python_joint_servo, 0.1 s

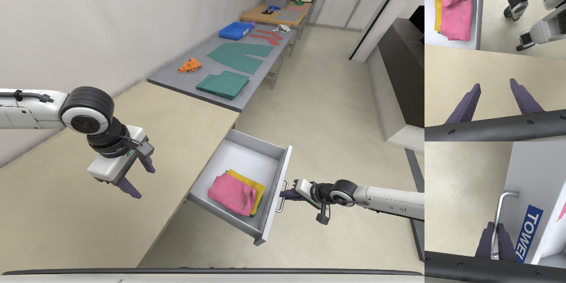R joints 56 65 -110 93 -113 17 -110, 409 -321 683, 31 29 -90, 42 81 40, 12. L joints 106 52 -113 128 92 -76 -30, 348 200 952, 0 0 -100, -97 25 0, 70. Torso joints 409. Base. Head 0 50. Camera 147 0 1373, 64 0 -77, 0 -100 0
right.servo_j([0.982, 1.129, -1.913, 1.624, -1.970, 0.301, -1.927])
right.gripper.move(0.012)
left.servo_j([1.859, 0.905, -1.980, 2.239, 1.599, -1.325, -0.525])
left.gripper.move(0.070)
torso.move(0.409)
base.move(0.000, 0.000, 0.000)
head.move(0.001, 0.874)

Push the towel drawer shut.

right.servo_j([0.976, 1.105, -1.897, 1.619, -2.005, 0.318, -1.898])
right.gripper.move(0.000)
left.servo_j([1.858, 0.904, -1.980, 2.236, 1.601, -1.325, -0.528])
